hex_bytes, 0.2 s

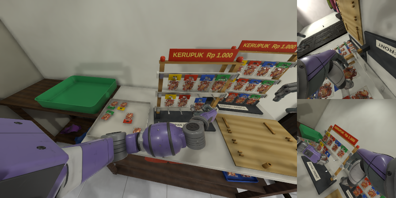R 462 228 245, -20 91 37, -44 -42 79, 30, tips 15 24 124, 21 69 125, 3 69 125, -12 70 121. L 261 364 367, 1 17 99, -100 -3 1, 47, tips 15 -16 125, 24 -79 125, 6 -78 125, -10 -41 61. Base. Head 29 40. Camera 1271, 0 64 76, 100 0 0

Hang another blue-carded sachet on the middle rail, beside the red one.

800800800800800800AFD8008008008008008008008008008008008007E4803883800800800A82800800800800800800800800800800800800800800800800800
